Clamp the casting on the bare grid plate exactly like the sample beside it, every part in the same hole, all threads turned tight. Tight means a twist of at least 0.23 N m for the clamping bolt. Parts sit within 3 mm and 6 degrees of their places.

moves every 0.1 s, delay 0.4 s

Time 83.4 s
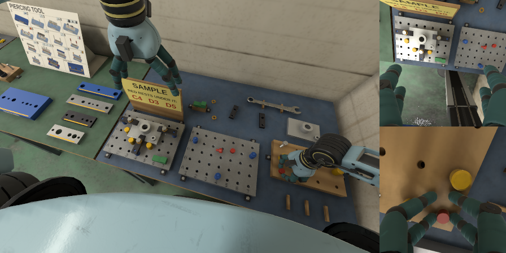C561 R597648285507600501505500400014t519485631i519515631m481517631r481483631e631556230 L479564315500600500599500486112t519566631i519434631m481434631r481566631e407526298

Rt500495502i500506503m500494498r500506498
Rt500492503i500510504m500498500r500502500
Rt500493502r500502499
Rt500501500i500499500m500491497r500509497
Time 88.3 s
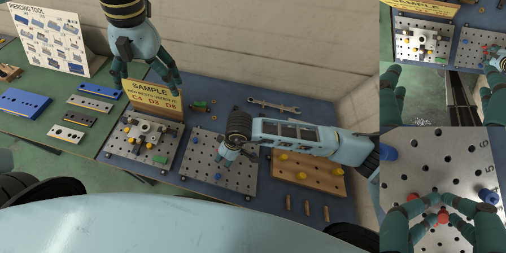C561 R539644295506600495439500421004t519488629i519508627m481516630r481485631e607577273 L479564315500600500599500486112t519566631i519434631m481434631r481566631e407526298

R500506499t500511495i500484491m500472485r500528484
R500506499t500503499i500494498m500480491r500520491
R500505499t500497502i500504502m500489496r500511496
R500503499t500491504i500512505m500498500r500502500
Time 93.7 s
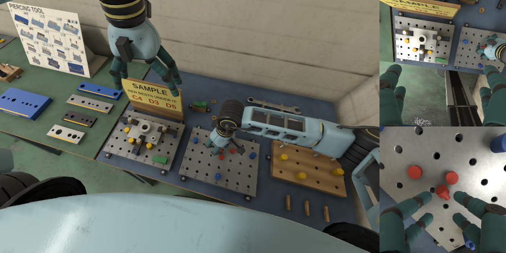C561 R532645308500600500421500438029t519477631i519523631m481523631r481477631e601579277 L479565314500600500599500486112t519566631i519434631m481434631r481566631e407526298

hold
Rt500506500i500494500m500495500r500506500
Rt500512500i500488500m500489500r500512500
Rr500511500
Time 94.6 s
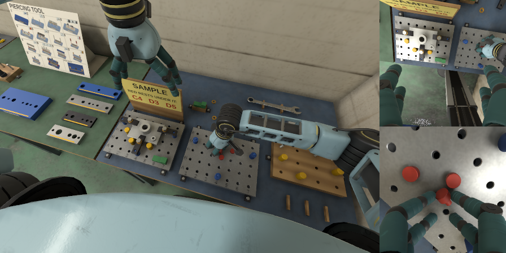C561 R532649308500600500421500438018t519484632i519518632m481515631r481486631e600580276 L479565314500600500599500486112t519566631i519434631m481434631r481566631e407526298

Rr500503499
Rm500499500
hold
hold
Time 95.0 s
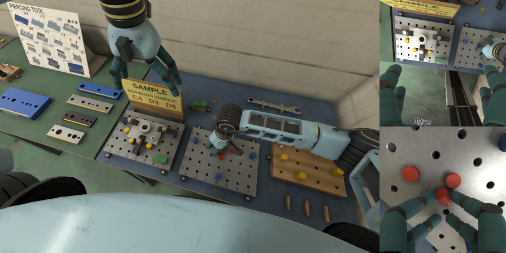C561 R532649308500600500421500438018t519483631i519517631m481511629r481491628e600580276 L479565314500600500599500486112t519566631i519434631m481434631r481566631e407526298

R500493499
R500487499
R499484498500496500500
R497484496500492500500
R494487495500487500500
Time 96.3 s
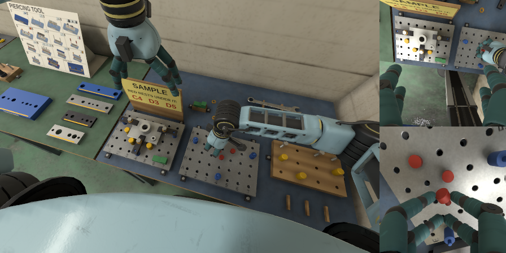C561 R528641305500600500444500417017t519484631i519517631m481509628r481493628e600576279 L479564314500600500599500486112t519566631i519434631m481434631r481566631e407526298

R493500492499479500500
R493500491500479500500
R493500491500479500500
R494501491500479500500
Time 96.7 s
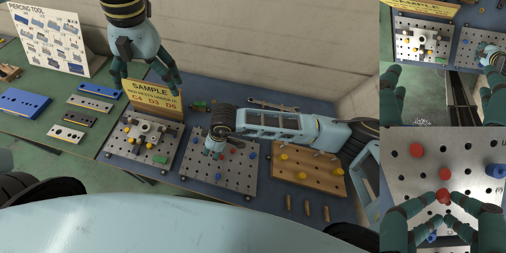C561 R525641303500600500467500406017t519484631i519517631m481509628r481493628e598576281 L479564314500600500599500486112t519566631i519434631m481434631r481566631e407526298

R494501491500479500500
R494501492500479500500
R494501492500479500500
R494501491500479500500
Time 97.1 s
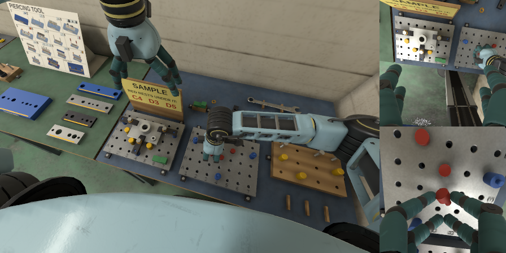C561 R523642300500600500493500400017t519484631i519517631m481509628r481493628e596575282 L479564314500600500599500486112t519566631i519434631m481434631r481566631e407526298

R494501491500479501500
R495502491500479501500
R495502492500479500500
R496502492500479500500
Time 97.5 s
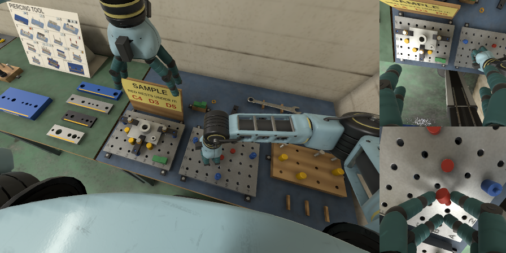C561 R521642297501600500519500402017t519484631i519517631m481509628r481493628e595575283 L479564314500600500599500486112t519566631i519434631m481434631r481566631e407526298

R495503492500479500500
R496504492500479500500
R496504492500479500500e494495505
R496505492500479500500
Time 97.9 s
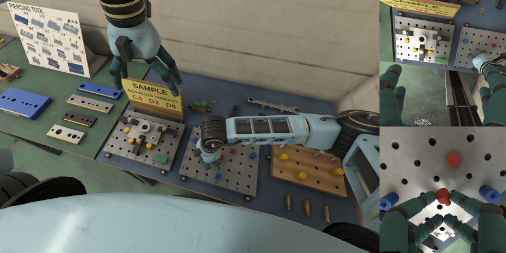C561 R518643295500600500545500410017t519484631i519517631m481509628r481493628e593574284 L479564314500600500599500486112t519566631i519434631m481434631r481566631e407526298

R496507492500480500500
R497509494500483500500
R498510495500487500500
R499508497
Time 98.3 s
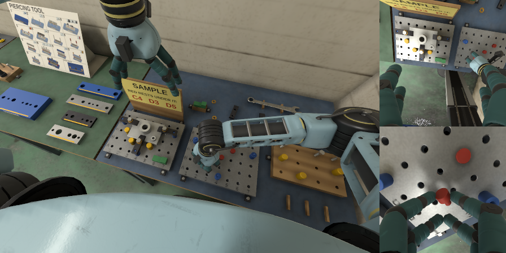C561 R517645292500600500566500425017t519484631i519517631m481509628r481493628e591573286 L479564314500600500599500486112t519566631i519434631m481434631r481566631e407526298

R500504498
hold
hold
Rt500506498i500491497
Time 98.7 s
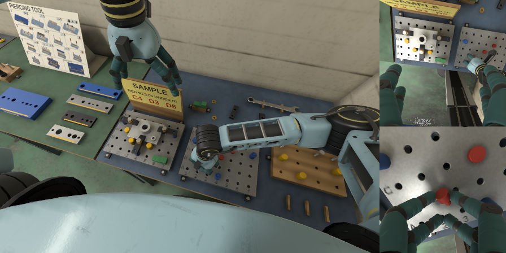C561 R516648290500600500580500440017t519484631i519517631m481509628r481493628e589573287 L479564314500600500599500486112t519566631i519434631m481434631r481566631e407526298

Rt500502499i500497499
Rt500499500i500501500m500501500r500499500
Rt500497500i500503500m500503500r500497500
R501500499500499500500t500495500i500505500m500506500r500494500
Rt500492500i500507500m500511502r500487502
Rt500495500i500504500m500511503r500487503
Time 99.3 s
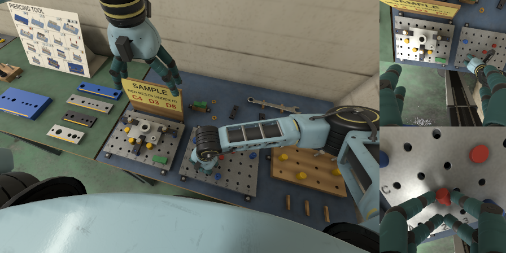C561 R516649290500600500581500441018t519484631i519518631m481509628r481493628e589573287 L479564314500600500599500486112t519566631i519434631m481434631r481566631e407526298

Rm500509503r500489503
R500499499m500506502r500493502
hold
R500498499
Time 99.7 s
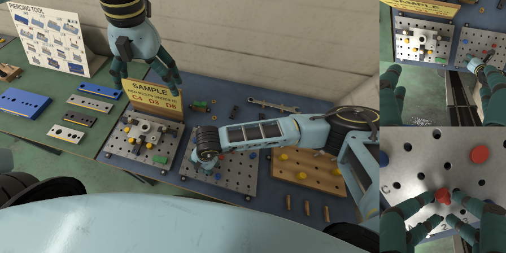C561 R516649290500600500581500441028t519478631i519522631m481514628r481488628e589573287 L479564314500600500599500486112t519566631i519434631m481434631r481566631e407526298

R500492499
R500485499m500501500r500499500
R500481499
R501481498
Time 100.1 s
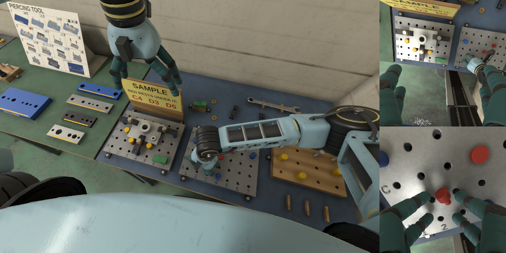C561 R516649290500600500581500441032t519476631i519525631m481522631r481477631e589573287 L479564314500600500599500486112t519566631i519434631m481434631r481566631e407526298

R501487499
hold
R500498499
hold
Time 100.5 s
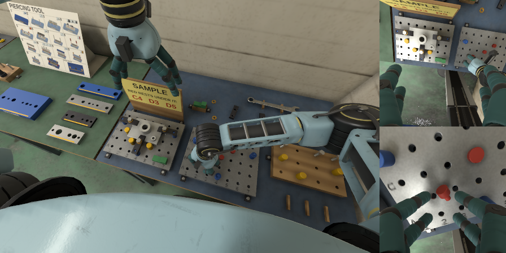C561 R516644290500600500581500441032t519476631i519524631m481523631r481476631e590572287 L479564314500600500599500486112t519566631i519434631m481434631r481566631e407526298

hold
R500495498m500501500r500499500
R501491498
R501492499
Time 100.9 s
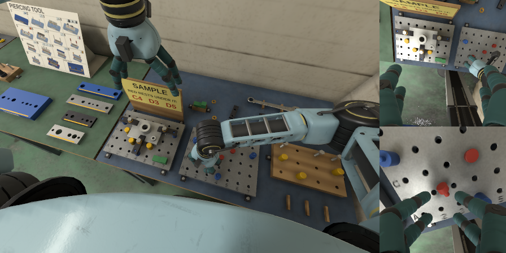C561 R516641290500600500581500441032t519476631i519524631m481524631r481476631e590570287 L479564314500600500599500486112t519566631i519434631m481434631r481566631e407526298

hold
hold
R500499499
hold
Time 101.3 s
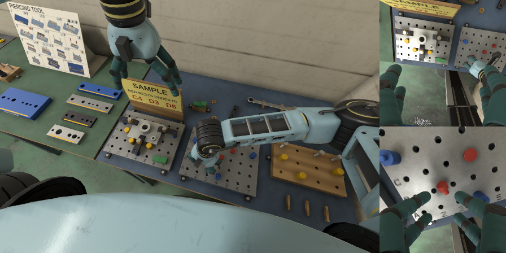C561 R516639290500600500581500441032t519476631i519524631m481524631r481475631e590570288 L479564314500600500599500486112t519566631i519434631m481434631r481566631e407526298

hold
Rt500494502i500506502m500506502r500494502
Rt500480503i500519503m500519503r500481503
Rt500471502i500531502m500533501r500470502
Rt500466498i500535498m500536498r500468499
Rt500476497i500527497r500473497
Rt500486497
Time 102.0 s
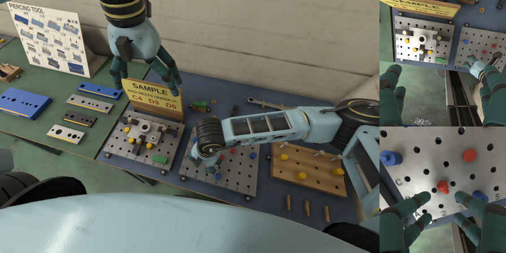C561 R516639290500600500581500441034t519475631i519525632m481525632r481475631e590569288 L479564314500600500599500486112t519566631i519434631m481434631r481566631e407526298

hold
hold
R501492500t500505500i500495500m500495500r500505500
R501483501500497500500t500512500i500488500m500489500r500511500
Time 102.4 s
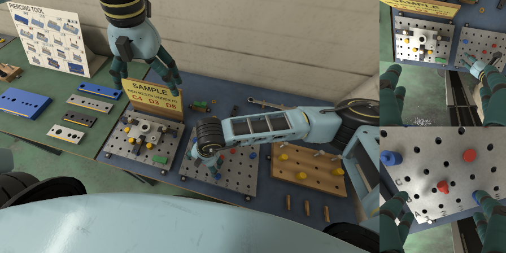C561 R516639290500600500581500441103t519439632i519559633m481560633r481442633e590569288 L479564314500600500599500486112t519566631i519434631m481434631r481566631e407526298

R504476507500488500500t500512500m500489500r500511500
R507476514500477500500t500511499i500490499m500490499r500510499
R509491519500470500500t500511499i500490499m500490499r500510499
R509511520500467500500t500512494i500489499m500489498r500511499
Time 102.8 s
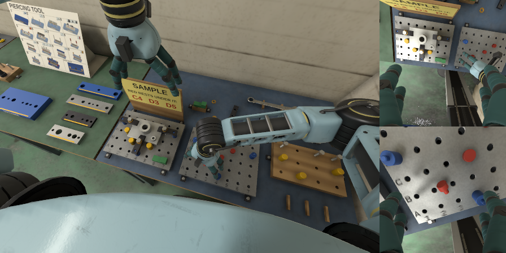C561 R516638290500600500581500441111t519435631i519565632m481565631r481435631e591569288 L479564314500600500599500486112t519566631i519434631m481434631r481566631e407526298

R507530515500474500500t500514488i500489493m500488492r500512493
R505539509501483500500t500517483i500487487m500486486r500513487
R503537503t500514486i500484483m500484483r500516483
R501530500501497501500t500510490i500486485m500487486r500513485
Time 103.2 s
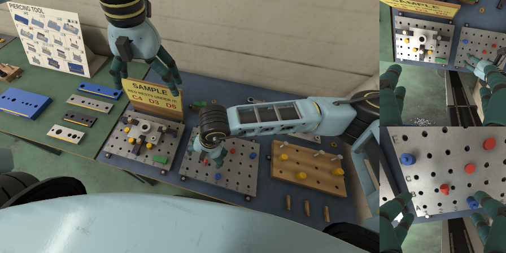C561 R518631295500600500592500462084t519451631i519552631m481551631r481448631e593564288 L479564315500600500599500486112t519566631i519434631m481434631r481566631e407526298

R500518499t500507494i500490489m500490490r500510489
Rt500502497i500492493m500492494r500508493
Rt500502498i500498497m500498497r500502497
Rt500501499i500497498m500498498r500503498
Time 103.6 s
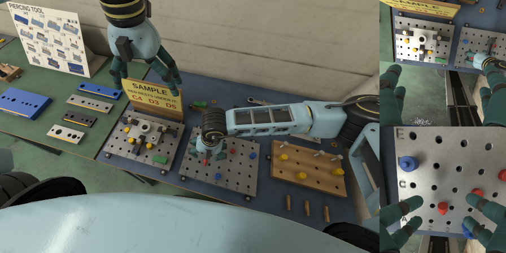C561 R519643299501600500599499486049t519470615i519536621m481535620r481464621e592567288 L479564314500600500599500486112t519566631i519434631m481434631r481566631e407526298

Ri500499499r500501499
R501500499t500501500i500498499m500498499r500503499
R501505499500501500500t500503499i500497498m500496498r500504498
R501510499t500500501i500499500m500499500r500501500
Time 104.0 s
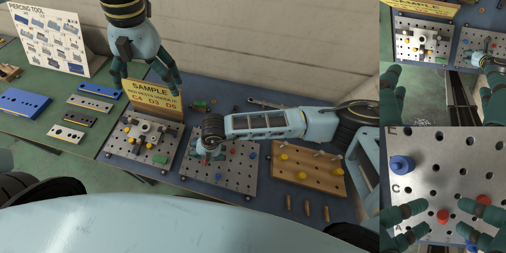C561 R519647299500600500599500486032t519476609i519525610m481524610r481475610e591569287 L479564314500600500599500486112t519566631i519434631m481434631r481566631e407526298

R500512499i500499500
R500512499t500499501
R500512498
R501511498
R501507499
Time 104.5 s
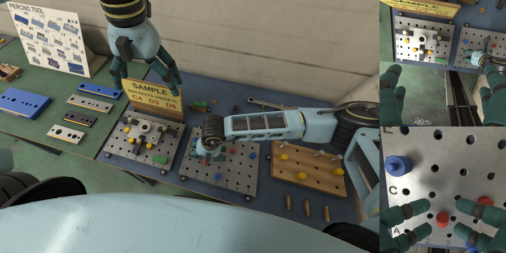C561 R520650299500600500599500486028t519478609i519523609m481522608r481478609e591570287 L479564314500600500599500486112t519566631i519434631m481434631r481566631e407526298

hold
hold
hold
Rt500511500i500489500m500489500r500511500
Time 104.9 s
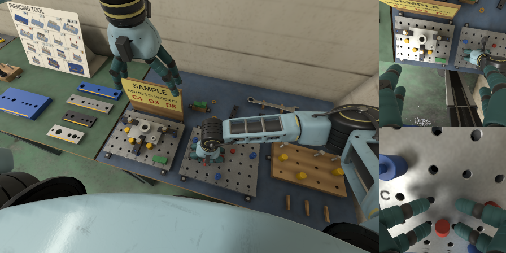C561 R520654299500600500599500486029t519477609i519522609m481523609r481477609e590572287 L479564314500600500599500486112t519566631i519434631m481434631r481566631e407526298

Rt500502499i500498499m500498499r500503499
Rt500504500i500496500m500496500r500504500
Rt500505500i500495500m500495500r500505500
Rt500505500i500496500m500495500r500505500
Rt500505500i500495500m500495500r500502500
R500500499t500500499i500500499m500499498r500502498
